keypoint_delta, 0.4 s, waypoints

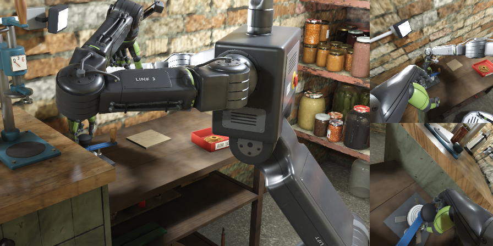R -346 644 1470, 0 100 0, -59 1 -81, 29, tips 14 16 125, 14 77 126, 7 44 73, -10 40 65, -21 39 59. L -143 347 1268, 25 95 21, 61 1 -79, 25, tips 15 -19 124, 15 -75 125, 6 -44 74, -10 -40 66, -21 -39 60. Base. Camera 750, 0 37 93, 100 -1 0

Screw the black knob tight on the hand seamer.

R501500500499501477501501524t505546483i507454481m500500495r500500496l501501495 L501500500502500497496500504t500500500i500500500m499500500r500500500l500500500 B500500500
